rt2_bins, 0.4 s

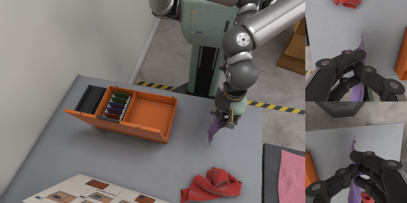R 364 110 246, 0 1 -100, 1 100 1, 0, tips 0 -5 143, 23 0 144, 0 11 148, -23 2 144. L 572 105 250, -1 0 -100, 0 -100 0, 0, tips 0 6 145, 23 5 144, 0 -10 149, -23 2 145. Base. Camera 959 26 896, -51 -23 -83, -29 95 -9

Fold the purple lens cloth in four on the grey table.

0 127 132 104 128 128 128 255 128 128 128 128 128 128 128 128 128 128 128 128 128 133 115 128 128 128 255 128 128 128 128 128 128 128 128 128 128 129 127 128 128 128
